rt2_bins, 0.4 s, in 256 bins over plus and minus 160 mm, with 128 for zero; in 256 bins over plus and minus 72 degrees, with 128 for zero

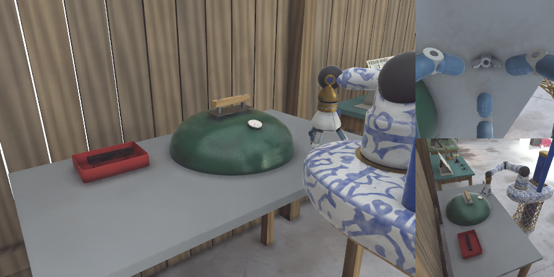R 374 -179 30, 1 -1 -100, -96 27 -1, 45, tips 0 -31 133, 27 15 133, -27 15 133. Base. Camera -259 693 481, 78 -51 -36, -56 -83 -3

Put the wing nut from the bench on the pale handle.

0 127 126 107 128 128 130 231 128 139 128 119 123 128 135 124 128 128 128 128
